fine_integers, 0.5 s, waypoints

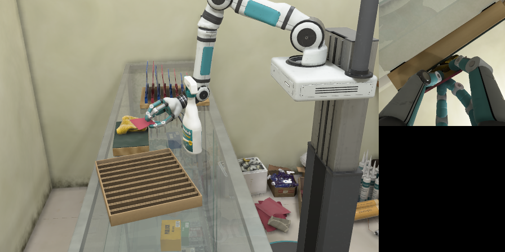R 671 -87 68, 88 32 -35, 34 11 94, 1, tips 0 -8 147, 32 -10 147, 5 7 143, -6 7 144, -32 -8 147. Base. Camera 588 1429 696, -5 -92 -40, -100 7 -2
67140,-8742,6761,12497,17620,12311,133,0,-782,14679,3176,-1017,14737,536,694,14267,-570,748,14361,-3228,-750,14707,0,0,0

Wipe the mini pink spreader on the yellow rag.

67952,-11389,6731,13269,16741,11387,0,0,248,14047,2040,-410,14465,-324,-245,13457,301,-252,13531,-2019,-585,14474,-1,-13,-4
